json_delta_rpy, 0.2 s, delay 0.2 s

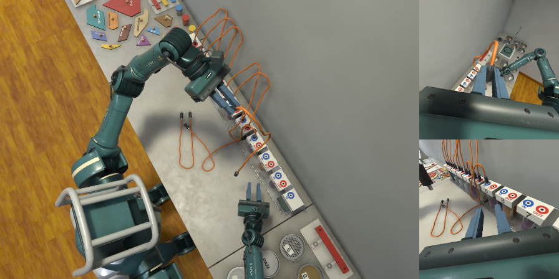R 514 -84 197, 55 77 -34, 82 -57 4, 24. L 464 97 667, 34 -79 -51, -92 -40 0, 13. Base. Camera 235 -139 1429, 17 23 -96, 88 -48 4

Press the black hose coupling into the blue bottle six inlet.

{"right": {"position": {"x": 11.2, "y": 24.3, "z": -8.3}, "rotation": {"roll": 5.2, "pitch": -4.6, "yaw": -7.1}}, "left": {"position": {"x": 0.3, "y": -0.4, "z": 11.8}, "grip": 0.00}}
